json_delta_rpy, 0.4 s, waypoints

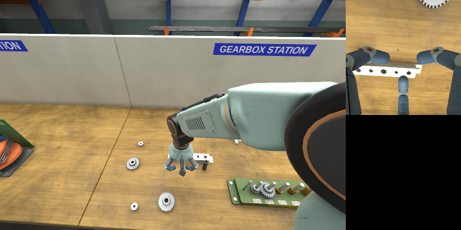R 352 200 99, -1 -2 -100, 44 90 -2, 46, tips 0 -31 132, 27 15 133, -27 15 133. Base. Camera 58 215 645, 75 4 -66, 6 -100 0

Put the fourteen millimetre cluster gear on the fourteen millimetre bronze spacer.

{"arm": {"position": {"x": 26.1, "y": 151.0, "z": -26.0}, "rotation": {"roll": 0.5, "pitch": -0.2, "yaw": 1.0}, "grip": 0.33, "thumb": {"thumb_x": 0.0, "thumb_y": 0.1, "thumb_z": 0.0}, "index": {"index_x": 0.3, "index_y": -0.4, "index_z": -0.7}, "middle": {"middle_x": -0.1, "middle_y": -0.2, "middle_z": -0.1}}, "base": {"forward": -0.2, "left": -0.1, "turn_left": 0.0}}
